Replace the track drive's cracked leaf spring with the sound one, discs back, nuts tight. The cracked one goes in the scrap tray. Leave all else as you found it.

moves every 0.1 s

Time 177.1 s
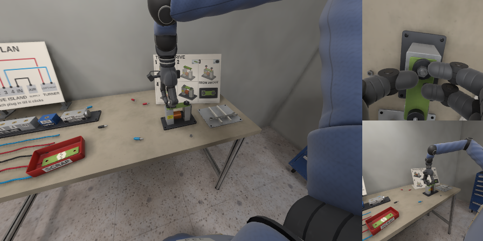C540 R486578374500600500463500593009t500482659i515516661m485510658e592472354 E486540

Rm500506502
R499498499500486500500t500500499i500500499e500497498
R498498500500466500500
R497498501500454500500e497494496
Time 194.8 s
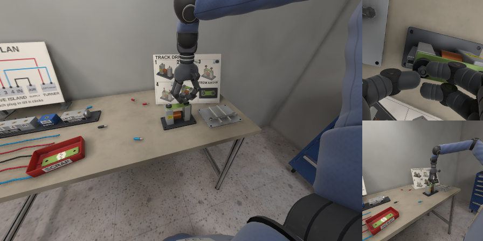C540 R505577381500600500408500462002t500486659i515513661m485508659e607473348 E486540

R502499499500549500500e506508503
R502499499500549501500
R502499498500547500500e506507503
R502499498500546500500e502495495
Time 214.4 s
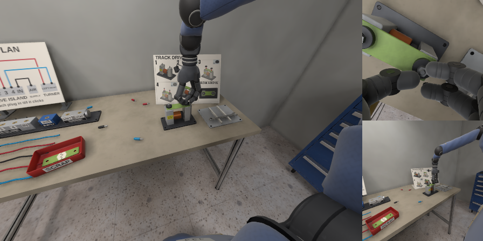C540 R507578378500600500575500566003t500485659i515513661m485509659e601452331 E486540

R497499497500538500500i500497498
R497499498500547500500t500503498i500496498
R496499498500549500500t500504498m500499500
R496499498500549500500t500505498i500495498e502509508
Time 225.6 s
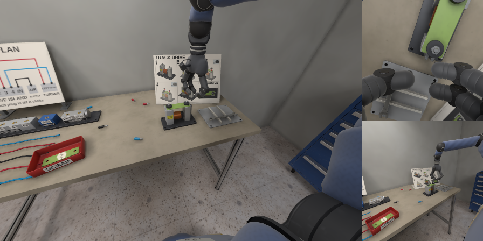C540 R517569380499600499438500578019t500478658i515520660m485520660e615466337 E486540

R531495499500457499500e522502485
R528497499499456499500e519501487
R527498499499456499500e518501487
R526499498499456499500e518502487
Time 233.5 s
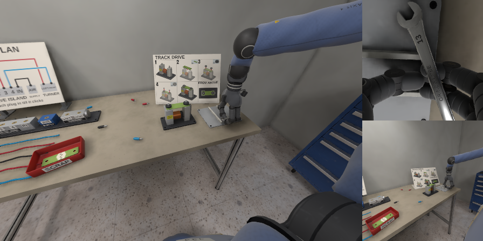C540 R558604373502600494530494405000t500491657i515506659m485506659e648488327 E486540

R498493500t500516490i500487492m500487492
R496494502i500488492
R495497504t500506496i500494496m500494497
R494498505t500501499i500498499m500498499
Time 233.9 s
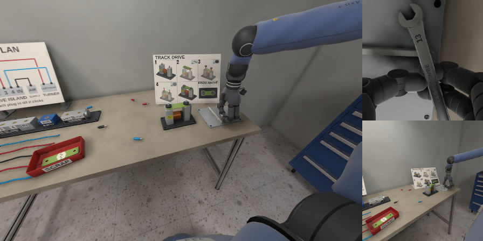C540 R557602374502600494530494405000t500495655i515504658m485504658e646487327 E486540

R494498505t500499500i500500499m500501500
R494498505t500497501i500502501m500502501
R494498505t500496502i500503501m500503501
R494498504m500502501
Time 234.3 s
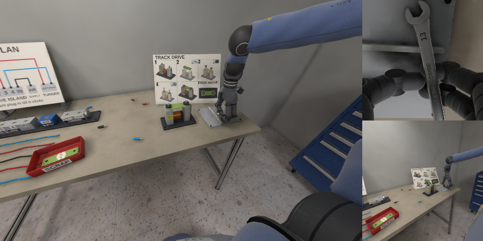C540 R554602377502600494530494405000t500491657i515507659m485506659e644486329 E486540

R495498504
R496498503t500493502i500507501m500507502
R497498502t500483502i500516501m500519502
R498499502t500477502i500522500m500522500
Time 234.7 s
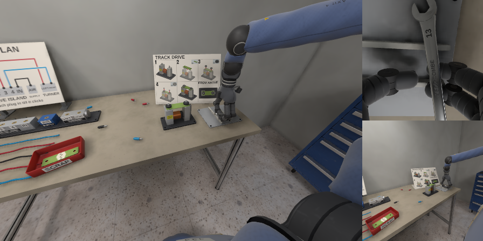C540 R553602379502600494530494405017t500479659i515518661m485519661e642485331 E486540

R499499502t500481501m500520499
R499498503i500517499
R498498503i500512498m500506500
R498498502t500499500i500504499
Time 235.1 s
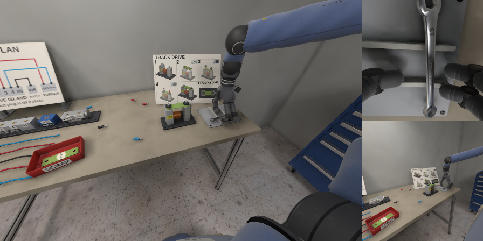C540 R553602380502600494530494405049t500464660i515537659m485534660e641485332 E486540

R498499502t500501499i500498500
R498499502i500496501
R498499502e499499500
R499499502m500499500
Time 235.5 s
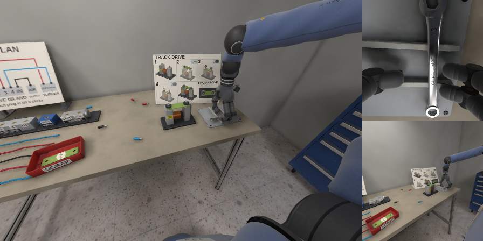C540 R552602381502600494530494405047t500465659i515534660m485534660e640484332 E486540

R499498502
R498498502
R498498503
R498499503
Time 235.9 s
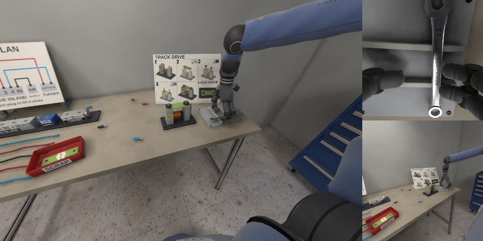C540 R552602383502600494530494405046t500465659i515534660m485533660e639484333 E486540

R498499502
R498499502
R498498502
hold
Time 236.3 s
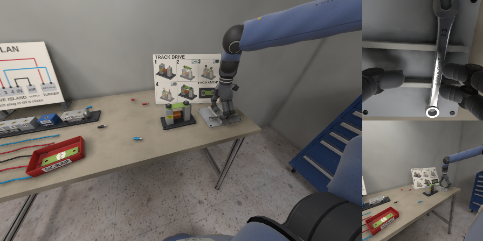C540 R552602384502600494530494405046t500465659i515534660m485533660e638484333 E486540

hold
hold
R502499497501500500500t500507500i500492500m500492500
R505499496t500511500i500488500m500488500
R506498494502501501500t500511500i500488500m500489500
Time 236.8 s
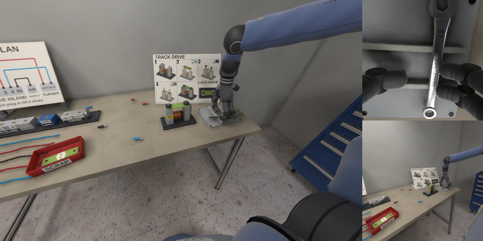C540 R553602384502600495530495405034t500471659i515527660m485527660e640484332 E486540

R506498494502502501500t500501499i500500499m500500499
R507498494502502501500t500502498i500500499m500500499
R506499495502501500500t500499500i500498500m500498500
R506499495502501500500t500503501
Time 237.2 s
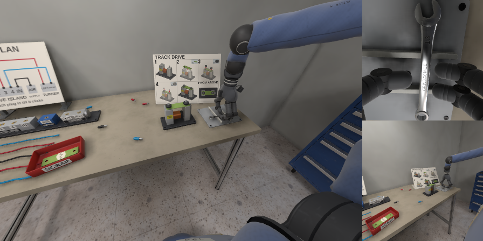C540 R555602382500600498528498404026t500475658i515524660m485523659e645487329 E486540

R505499495502501500500t500500501i500499500m500500501
R503499496t500503499i500498499m500499500
R501499498t500500499i500499500
Rt500501499i500498499m500498499
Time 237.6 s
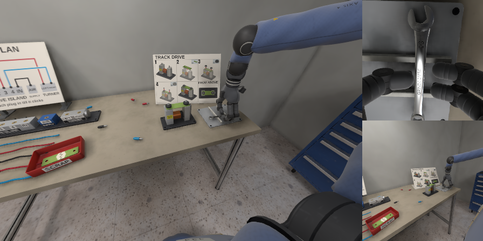C540 R557602381500600500527500404021t500477658i515521659m485521660e647488327 E486540

Rt500504501i500496501m500495501
Rm500496501
Rt500504501i500496501m500496501
Rt500504500i500495500m500495500
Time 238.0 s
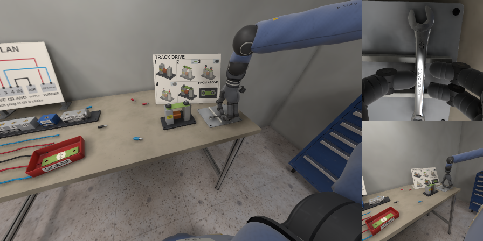C540 R557602381500600500527500404014t500481659i515517660m485517660e647488327 E486540

Ri500495500m500494500
Rt500504500i500495500m500494500
Rt500504500i500495500m500494500
Rt500500499i500499499m500499499
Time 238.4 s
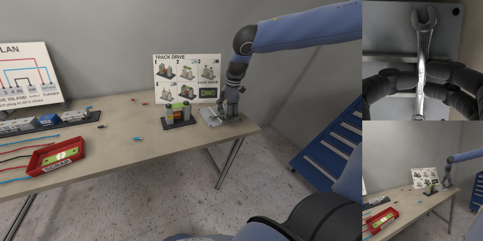C540 R557602381500600500527500404006t500484660i515513661m485512661e647488327 E486540

Rt500502498i500498498m500498498
Rt500503497i500497498m500497497
hold
hold
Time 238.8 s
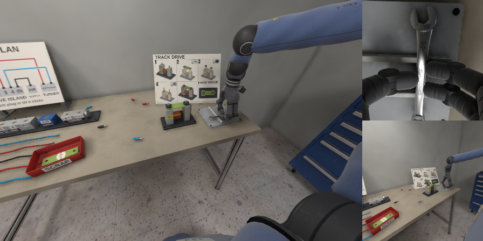C540 R557602381500600500527500404006t500483659i515512660m485512660e647488327 E486540

R500496494500499500500
R500494489e506500494
R501494486500499500500e507500492
R501496485500498500500e508503493
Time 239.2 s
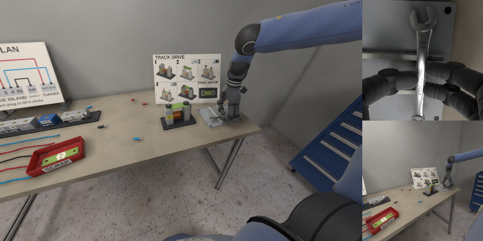C540 R558601378500600500528500404006t500483659i515512660m485512660e649488325 E486540

R501501485e508506495
R500502488500499500500t500503498i500498499m500498499
R500501492t500501500i500499500m500499500
Rt500499500i500501500m500501500
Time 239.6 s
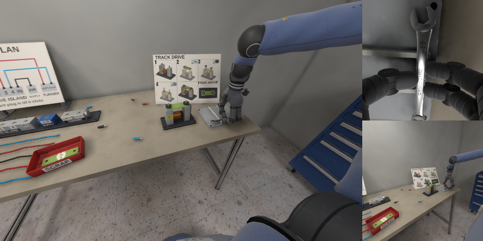C540 R558602373500600500530500405006t500483659i515512660m485512660e651489324 E486540

Rt500497500i500502500m500502500
R499499499t500496500i500504500m500504500
R499499499t500496500i500507500m500507500
Rt500498500
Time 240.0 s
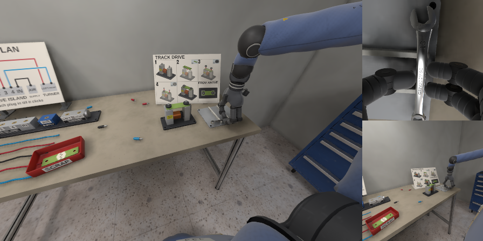C540 R558602373500600500530500405014t500479659i515516660m485516660e651489324 E486540

hold
hold
hold
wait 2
R499501499499500500500
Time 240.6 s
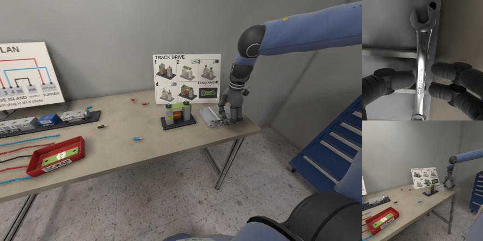C540 R558602373500600500530500405018t500478659i515520660m485519660e651489324 E486540

R499503499498500499500
R499505499498500499500
R499505499498500499500
R499505499498499499500
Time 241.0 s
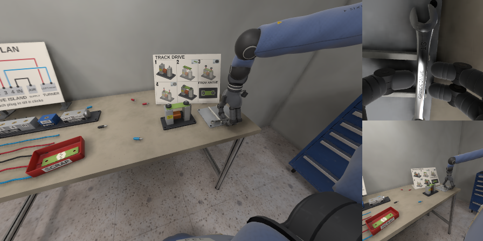C540 R558605373501600496530496405018t500478659i515520660m485519660e649489326 E486540

R499504499498499499500
hold
hold
R500498498
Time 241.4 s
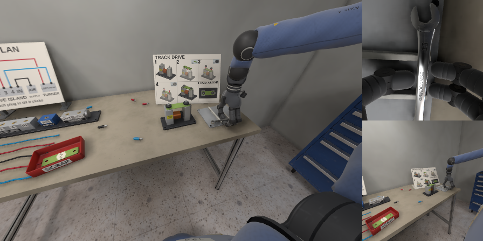C540 R558605373502600495531495405018t500479658i515520660m485519660e648489327 E486540

R500496499t500505500i500496500m500495500
R499496499t500506500i500495500
R499497499t500506500i500495500m500495500
Rt500499500i500495500m500499500
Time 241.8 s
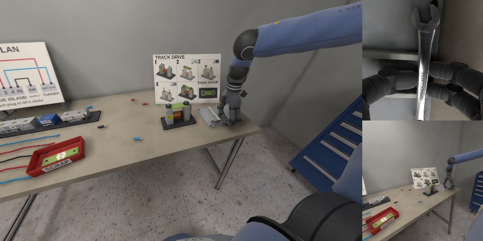C540 R558605373502600495531495405010t500483659i515516661m485515661e648489327 E486540

Rt500505496i500495497m500494497
Rt500513491i500490493m500489493
Rt500519488i500486491m500485491
Rt500517489
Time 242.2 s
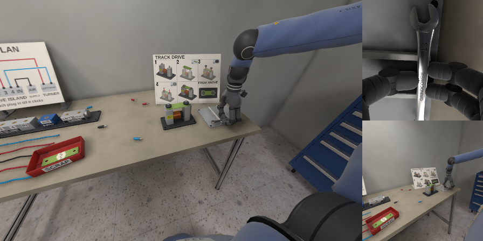C540 R558605373502600495531495405007t500484657i515514659m485514659e648489327 E486540

Rt500517490i500486493m500485493
Rm500485492
hold
R499496499
R499484499e501495495
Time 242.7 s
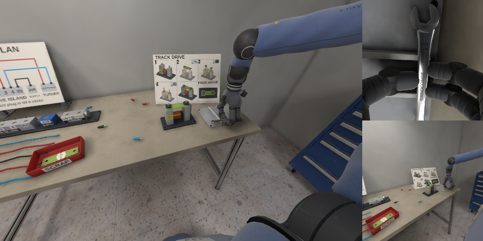C540 R558604373502600495531494405007t500484657i515514659m485514659e648489327 E486540

R499470499e501489490
R499454498500497500500e501483484
R499447498500492500500e499480482
R498450499500478501500e497480484
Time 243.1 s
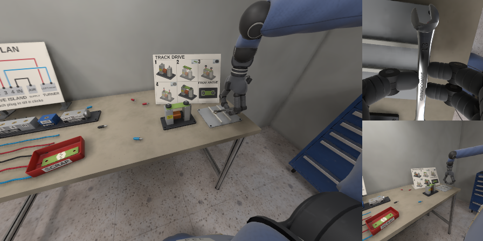C540 R558585373501600496539496408007t500484657i515514659m485514659e648481321 E486540

R496459499500465501500e495482488
R492468498501458500500e492483492
R487475497501457500500e490484495
R481481497501457500500e487484499
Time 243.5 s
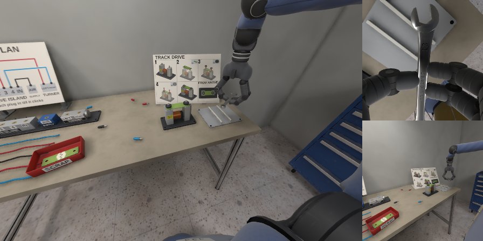C540 R554573372502600498584497446007t500484657i515514659m485514659e645473316 E486540

R478486497501457500500e486486502
R477492496501457500500e486488504
R477496496500457500500e487490504
R476498496500457500500e486491505
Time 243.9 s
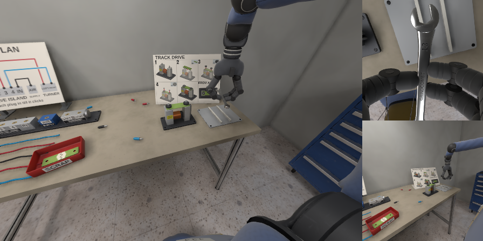C540 R545571372503600500600497507007t500484657i515514659m485514659e637466318 E486540

R475498496501458500500e487492505
R475499496501457500500e486491506
R474501496501457500500e485492507
R472506496501457499500e482494510
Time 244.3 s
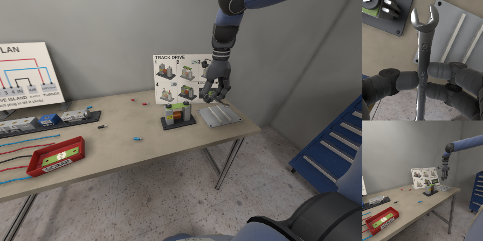C540 R534571371502600502577496564007t500484657i515514659m485514659e629461320 E486540

R472512496501460499500
R481518497501470499500e493511520
R491521498500482500500e504522523
R498515499e508520516
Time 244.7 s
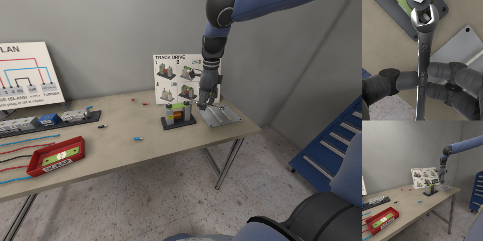C540 R528580370503600504547495588007t500484657i515514659m485514659e624463328 E486540

R500505499500498501500
hold
hold
hold
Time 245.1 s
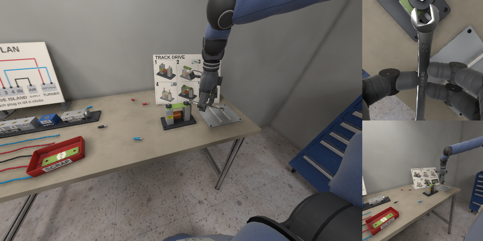C540 R528580370502600504547495588007t500484657i515514659m485514659e625465329 E486540

hold
hold
hold
R499498499
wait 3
R499500499
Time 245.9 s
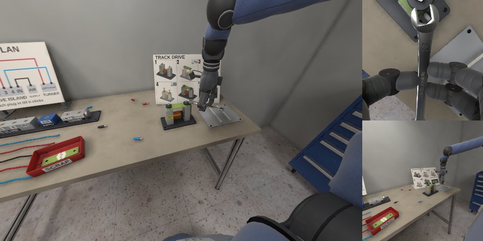C540 R528580370502600504547496588007t500484657i515514659m485514659e625466329 E486540

R498502499500501500500
R496502499
R494500500
R494498500
